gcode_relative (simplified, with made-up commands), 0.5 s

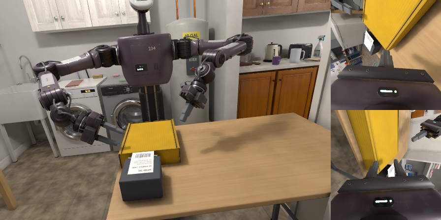R 527 -146 108, 6 86 -50, 3 50 87, 45. L 511 115 146, 41 -56 -72, -28 67 -68, 0. Base. Camera 1169 -1 436, -93 7 -35, 10 99 -8

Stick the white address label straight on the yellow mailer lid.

T1 G91 G1 X47.1 Y5.3 Z-1.9 A13.0 B-0.7 C-0.5 S29.3
T2 G91 G1 X0.3 Y0.0 Z-0.2 A0.0 B0.0 C0.0 S0.4
